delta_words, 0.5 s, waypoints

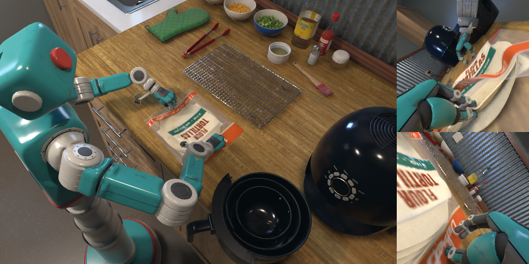R 70 840 557, 23 93 29, 59 -37 72, 18, tips 10 17 83, 15 45 83, 4 45 82, -7 26 43, -14 25 39. L -84 830 695, 33 93 -18, -82 38 43, 0, tips 9 -25 84, 17 -31 82, 5 -33 85, -6 -26 44, -14 -26 40. Camera 855, 1 81 59, 100 -1 0

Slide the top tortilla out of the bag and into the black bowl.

R down 1 open 2t500499500i500500500m500500500l500500500 L left 2 up 6 away 1 tipnear 1 tipright 3t502483495i496507497m497510495r500500498l501500498
